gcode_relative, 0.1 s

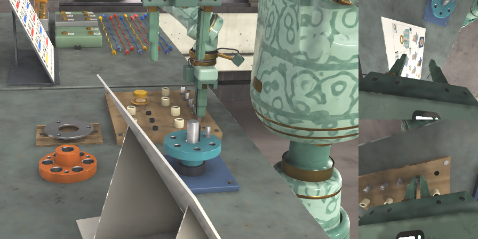R 257 -96 26, 0 0 -100, -3 100 0, 11. L 411 384 303, -1 -9 -100, -100 -1 1, 59. Base. Camera 565 1196 515, -18 -91 -36, -98 18 4

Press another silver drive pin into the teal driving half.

T1 G91 G1 X1.0 Y1.8 Z9.2 A0.0 B0.0 C0.0 S0.0
